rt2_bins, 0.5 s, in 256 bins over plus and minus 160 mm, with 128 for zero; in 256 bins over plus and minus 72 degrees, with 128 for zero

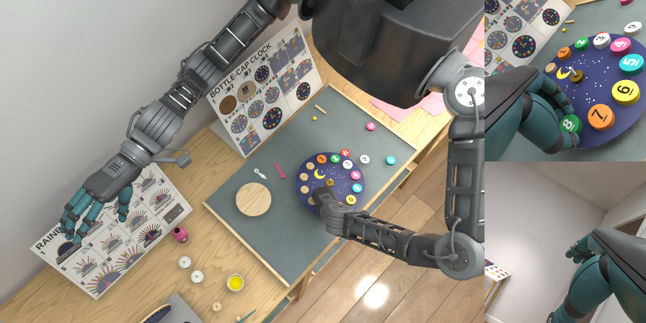R 747 -83 649, 72 16 -67, 67 6 74, 96, tips 15 -12 123, 21 106 124, 4 106 125, -13 107 122. L 241 102 59, 0 0 -100, 50 87 0, 24, tips 15 -25 125, 24 -64 125, 7 -64 126, -10 -43 56. Base. Camera 677 313 1439, -24 -34 -91, -71 70 -8

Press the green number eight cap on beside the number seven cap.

0 128 128 128 128 128 128 0 128 128 128 128 128 128 128 128 128 128 128 128 111 127 156 128 128 121 139 126 151 132 129 112 130 128 111 131 128 129 131 128 128 128
